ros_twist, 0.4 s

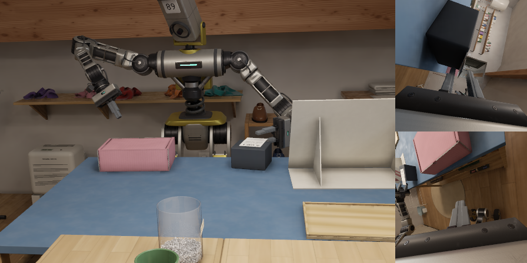R 348 -269 133, 32 51 -80, 3 -85 -53, 0. L 520 302 78, 50 -86 -7, 10 -3 99, 27. Base. Camera 2241 282 537, -96 -12 -24, -11 99 -4

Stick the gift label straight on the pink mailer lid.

right_twist: {linear: {x: 0.000, y: 0.000, z: 0.000}, angular: {x: 0.00, y: 0.00, z: 0.00}}
right_gripper: {position: 0.000}
left_twist: {linear: {x: -0.001, y: 0.000, z: 0.002}, angular: {x: 0.00, y: 0.00, z: 0.00}}
left_gripper: {position: 0.000}
cmd_vel: {linear: {x: 0.000, y: 0.000}, angular: {z: 0.000}}
